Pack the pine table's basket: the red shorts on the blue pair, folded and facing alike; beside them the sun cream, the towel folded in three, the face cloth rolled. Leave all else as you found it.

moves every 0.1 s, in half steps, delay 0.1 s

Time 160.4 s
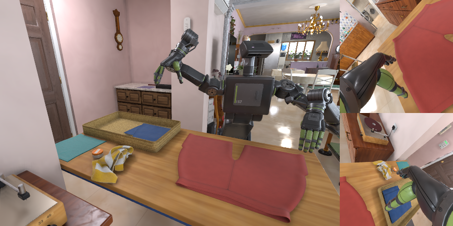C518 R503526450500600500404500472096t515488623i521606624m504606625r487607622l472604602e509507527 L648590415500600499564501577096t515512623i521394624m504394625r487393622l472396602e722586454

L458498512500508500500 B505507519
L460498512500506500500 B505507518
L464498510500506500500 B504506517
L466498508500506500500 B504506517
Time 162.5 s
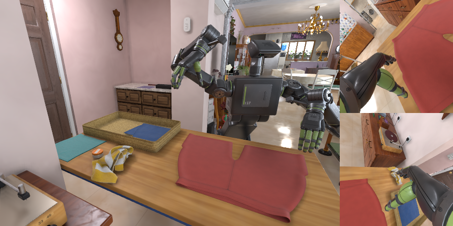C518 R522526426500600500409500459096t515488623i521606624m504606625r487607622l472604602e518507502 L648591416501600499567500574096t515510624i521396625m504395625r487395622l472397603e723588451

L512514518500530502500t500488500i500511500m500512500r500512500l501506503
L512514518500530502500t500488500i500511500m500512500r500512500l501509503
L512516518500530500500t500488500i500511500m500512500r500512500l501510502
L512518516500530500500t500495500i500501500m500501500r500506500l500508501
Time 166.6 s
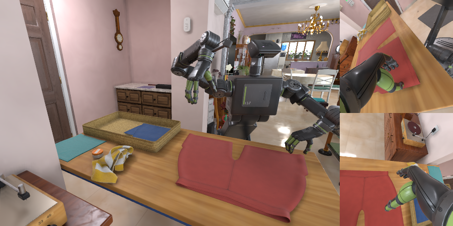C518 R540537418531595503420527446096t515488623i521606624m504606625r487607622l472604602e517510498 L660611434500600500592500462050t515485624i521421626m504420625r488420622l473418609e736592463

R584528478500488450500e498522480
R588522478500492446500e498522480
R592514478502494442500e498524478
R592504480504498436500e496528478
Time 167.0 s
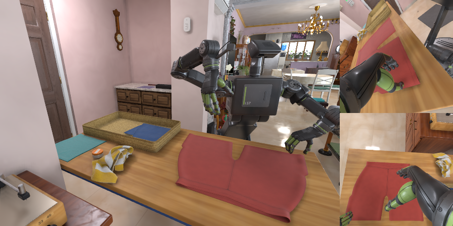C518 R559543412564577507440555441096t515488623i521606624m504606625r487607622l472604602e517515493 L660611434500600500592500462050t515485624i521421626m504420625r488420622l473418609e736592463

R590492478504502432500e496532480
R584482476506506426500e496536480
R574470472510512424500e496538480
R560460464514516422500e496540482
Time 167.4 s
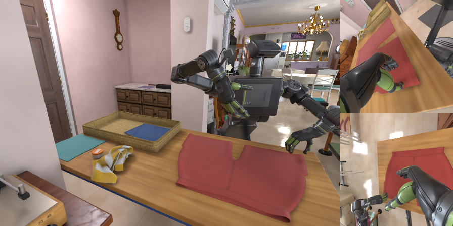C518 R579539407594535507475580445096t515488623i521606624m504606625r487607622l472604602e516521489 L660611434500600500592500462050t515485624i521421626m504420625r488420622l473418609e736592463

R544454456516522418500e496540482
R524452448520528416500e496542486
R500452440526532416500e496546488
R476462430532536416500e496548490
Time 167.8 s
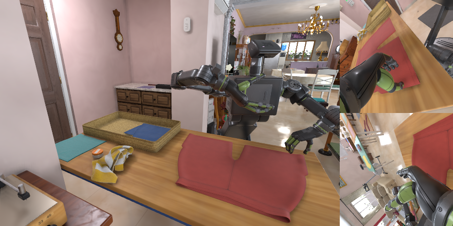C518 R587528395596475491519588457096t515488623i521606624m504606625r487607622l472604602e516530485 L660611434500600500592500462050t515485624i521421626m504420625r488420622l473418609e736592463

R456474426536538418500e498544488
R442494424540538420500e498546492
R438512426546536422500e500550490
R442532434550530424500e502544492
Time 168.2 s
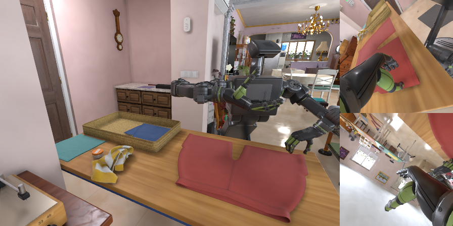C518 R576522378560434455560574470096t515488623i521606624m504606625r487607622l472604602e515539482 L660611434500600500592500462050t515485624i521421626m504420625r488420622l473418609e736592463

R452554442552526428500e502544492
R462572450556522432500e504544494
R472590458558520434500e506542492
R478606466562518434500e506538494
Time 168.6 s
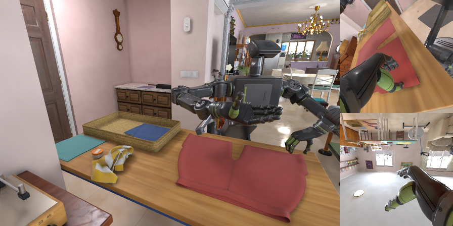C518 R564536363512440421588543480096t515488623i521606624m504606625r487607622l472604602e516549481 L660611434500600500592500462050t515485624i521421626m504420625r488420622l473418609e736592463

R486618476564514438500e508538492
R496628488566512442500e508544496
R508636498568512442500e510542494
R520638504572510444500
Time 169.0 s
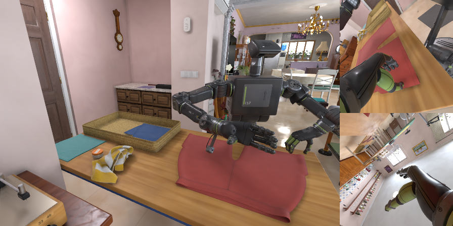C518 R560565358484486402598508482096t515488623i521606624m504606625r487607622l472604602e517558480 L660611434500600500592500462050t515485624i521421626m504420625r488420622l473418609e736592463

R534626502576510450500
R544594496570510460500e534530464
R546560490560508472500e540518456
R540532486550508482500e542504454
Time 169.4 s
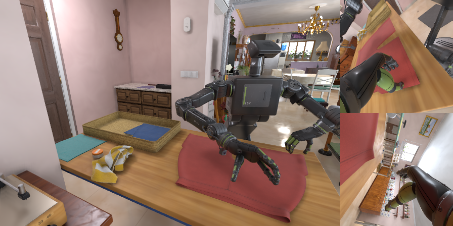C518 R568592357482544412595485473096t515488623i521606624m504606625r487607622l472604602e522565475 L660611434500600500592500462050t515485624i521421626m504420625r488420622l473418609e736592463

R536514486544510488500e544498454
R534508490540510490500e544494456
R532506496538510490500e542492460
R532502502536510492500e540492466
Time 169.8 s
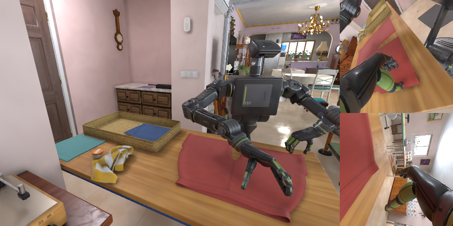C518 R575597355482572433592487462096t515488623i521606624m504606625r487607622l472604602e531565466 L661611434500600500592500462050t515485624i521421626m504420625r488420622l473418609e736592463

R530500508534510492500e540494466
R528498510530510494500e536492472
R526498510528508496500e534490478
R526498512524508496500e532494478
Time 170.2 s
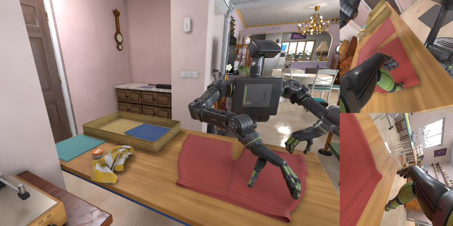C518 R582599357482587454588493453096t515488623i521606624m504606625r487607622l472604602e539563459 L661611434500600500592500462050t515485624i521421626m504420625r488420622l473418609e736592463

R522498514522508496500e528496482
R518498514518506496500e522496486
R514496512514504498500e520498488
R510496510512504498500
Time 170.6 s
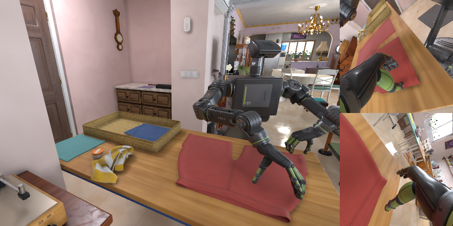C518 R586599360483594469585498447096t515488623i521606624m504606625r487607622l472604602e544562455 L661611434500600500592500462050t515485624i521421626m504420625r488420622l473418609e736592463

R508498508508502498500
R504496504504500500500
hold
hold
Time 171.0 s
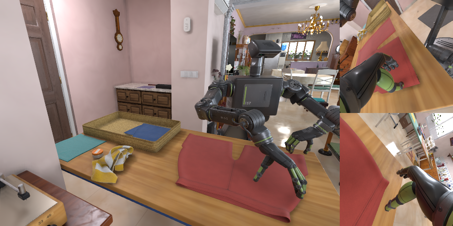C518 R588599361483595474584500447096t515488623i521606624m504606625r487607622l472604602e547561454 L661611434500600500592500462050t515485624i521421626m504420625r488420622l473418609e736592463

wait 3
R500496504
hold
hold
Rt500501500i500499500m500499500r500499500l500499500
R500500502t500512501i500488501m500488500r500488500l500491505 L500502502
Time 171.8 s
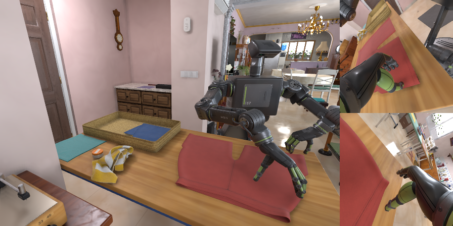C518 R588599361483595474585500447096t515488623i521606624m504606625r487607622l472604602e547561454 L661611434500600500592500462050t515485624i521421626m504420625r488420622l473418609e736592463

R500506502t500511501i500487501 L500506502
R502510502t500515501i500487501m500488500r500489500 L500510502
R502510502t500513500i500488500m500488500r500488500l501490503 L498510502
R502508500t500513500i500489500m500488500r500488500l501489502 L498510502
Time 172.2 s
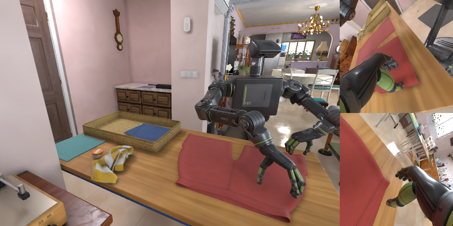C518 R588600361483595474585500447075t515502624i521591626m504593625r488594622l472595607e547562454 L661613434500600500592500462050t515485624i521421626m504420625r488420622l473418609e736593463

R500508500t500505500i500491500m500488500r500488500l500489501 L498510504
R500508502t500504500m500495500r500495500l500498500 L500510504
R500508502t500501500i500499500m500500499r500497500l500498500 L500510502
R502508500t500510499i500496499m500499499 L500510502
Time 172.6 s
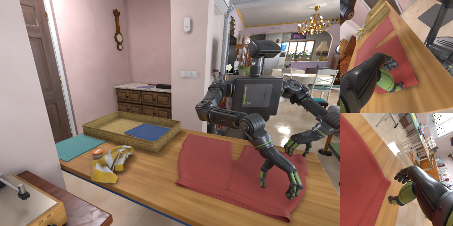C518 R588603361483595474585500447054t515511624i521580626m504581625r488581622l472585609e547563454 L660615434500600500592500462050t515485624i521421626m504420625r488420622l473418609e736594464

R502510500t500503500i500499500m500498500l500497500 L498508502
R500510500500502500500t500507499i500495499m500496500r500499500 L498508502
R500510502t500497500i500501500m500499500 L498510502
R502510502 L500510504
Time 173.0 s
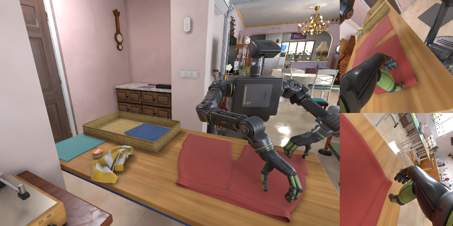C518 R588605360483595474584500446045t515518624i521577625m504579625r488580622l473582610e548564454 L660618434500600500592500462050t515485624i521421626m504420625r488420622l473418609e736594465

R502508502m500501501 L500510504
R500508500 L500510502
R500508500 L498510502
R500496502 L500498502i500499500
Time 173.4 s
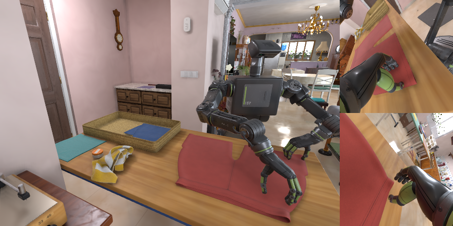C518 R589608360483595474584500446050t515514624i521579625m504580626r488580622l473582610e549565454 L660620434500600500592500462049t515486624i521422626m504421625r488420622l473418609e736595466

hold
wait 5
L500500500
L500502500
L500502502
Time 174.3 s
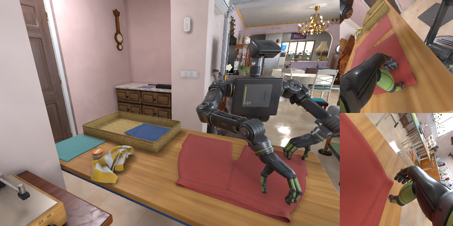C518 R589607360483595474584500446050t515514624i521579625m504580626r488580622l473582610e549565454 L660620434500600500592500462050t515486624i521421626m504420625r488420622l473418609e736595466

L500504502i500499499
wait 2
Li500499500
Li500499501
hold
Lt501500501
Lt501495500i500504500m500504500r500505500l500505500
L498504502i500505500
L494504504t500495500m500505500r500505500l500505500
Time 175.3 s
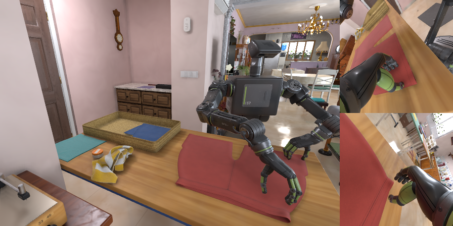C518 R589607360483595474584500446050t515514624i521579625m504580626r488580622l473582610e549565454 L660620434499600500592500462049t515485625i521421625m504421625r488421622l473419609e736595466

L494504504t500496500i500505500m500504500r500505500l500505500
L496504504t500496500i500505500m500504500r500505500l500505500
L496504504t500496500i500505500m500504500r500505500l500505500
L494504504t500495500i500505500m500504500r500505500l500505500
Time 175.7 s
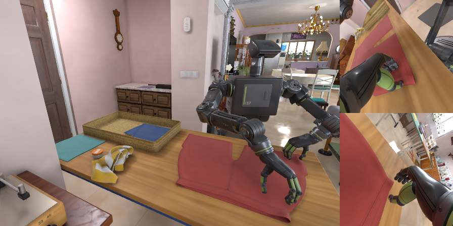C518 R589607360483595474584500446050t515514624i521579625m504580626r488580622l473582610e549565454 L659620435499600500592500462040t515481624i521427625m504426625r488428622l473426609e735596466

L494504504t500495500i500505500m500504501r500505500l500505500
L496504504t500495500i500505500m500504501r500505500l500505500
L496504504t500494500i500505500m500504500r500505500l500505500
L494504504t500494500i500505500m500505500r500505500l500505500
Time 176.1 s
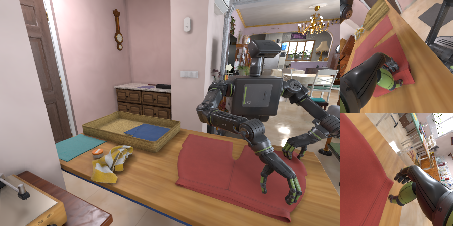C518 R589607360483595474584500446050t515514624i521579625m504580626r488580622l473582610e549565454 L658620435500600500592500462031t515477625i521432625m504431625r488434622l473432609e735596465

L494504504t500494500i500505500m500505500r500505500l500505500
L494504504t500494499i500505500m500504500r500505500l500505500
L496504504t501494500i500505500m500505500r500505500l500505500
L496504504t501494500i500505500m500505500r500505500l500505500
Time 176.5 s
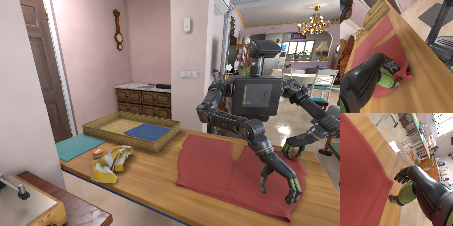C518 R589607360483595474584500446050t515514624i521579625m504580626r488580622l473582610e549565454 L656620436500600500592500462019t514471625i521437625m504437625r488440622l472438609e734596465

L496504504i500505500r500505500l500505500
L496504504t500494500i500506500m500505500r500505500l500505500
L496504504t500493499i500506500m500505500r500505500l500505500
Lt500493499i500506500m500505500r500506500l500505500
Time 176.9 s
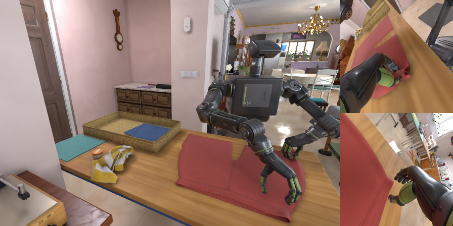C518 R589607360483595474584500446050t515514624i521579625m504580626r488580622l473582610e549565454 L655620436500600500592500462010t515467625i521443626m504442625r488446622l472445609e733596465

Lt501492499i500507499m500505500r500505500l500505500
Lt501497499i500504499m500505500
Li499502499m500506500
Lt501493498i499504499m500501499
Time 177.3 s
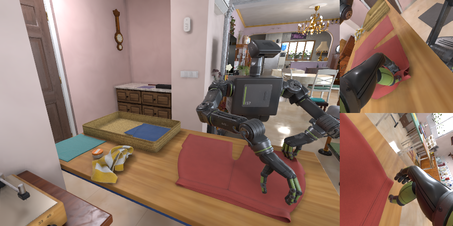C518 R589607360483595474584500446050t515514624i521579625m504580626r488580622l473582610e549565454 L655620436499600500592500462005t514466626i522447626m504446626r487451622l472450609e733597465

Lt502482495i499509497m500503498
Lt504471489i499515494m500506496
Lt505463483i498519491m500509495
hold
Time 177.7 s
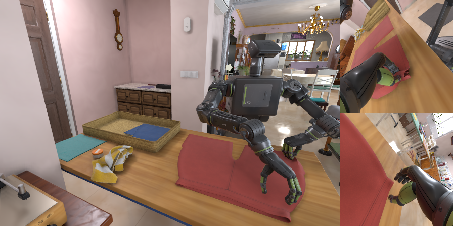C518 R589607360483595474584500446050t515514624i521579625m504580626r488580622l473582610e549565454 L655620436499600500592500462003t514464625i522448626m504446626r487452622l472451609e733597465

Lt505465484
hold
R500502502
R500506502
R500510502
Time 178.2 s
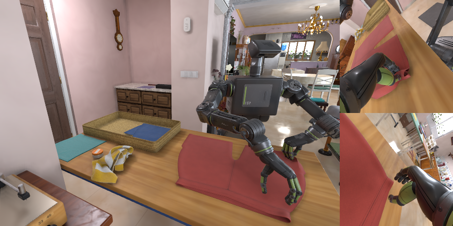C518 R589608360483595474584500446050t515514624i521579625m504580626r488580622l473582610e549565454 L655620436500600500592500462001t514463625i522448626m503446626r487452622l472451609e733597465

R500510502
R500510502
R500510502
R500510502
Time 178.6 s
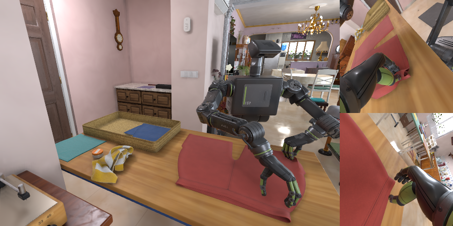C518 R589610360483595474584500446050t515514624i521579625m504580626r488580622l473582610e549567454 L655620436500600500592500462001t514463625i522448626m503446626r487452622l472451609e733597465

R500508502
R500508502
R500508502
R500508502
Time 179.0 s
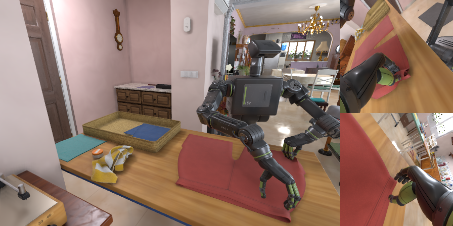C518 R589613360483595474584500446050t515514624i521579625m504580626r488580622l473582610e549568454 L655620436500600500592500462001t514463625i522448626m503446626r487452622l472451609e733597465

R500508502
R500510502
R500510502
R500510502
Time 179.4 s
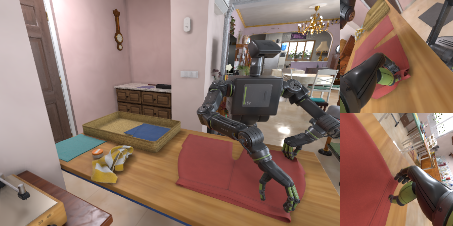C518 R589615360483595474584500446050t515514624i521579625m504580626r488580622l473582610e550569454 L655620436500600500592500462001t514463625i522448626m503446626r487452622l472451609e733597465

R500508502
R500508502
R500508500498498500500
R500510500
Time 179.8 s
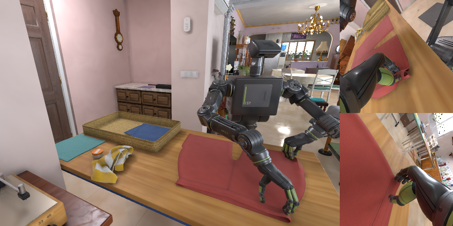C518 R589618360483595474584500446050t515514624i521579625m504580626r488580622l473582610e550570454 L655620436500600500592500462001t514463625i522448626m503446626r487452622l472451609e733597465

R500510502
R500510502
R500510502
R500498502 L500498502500500500500
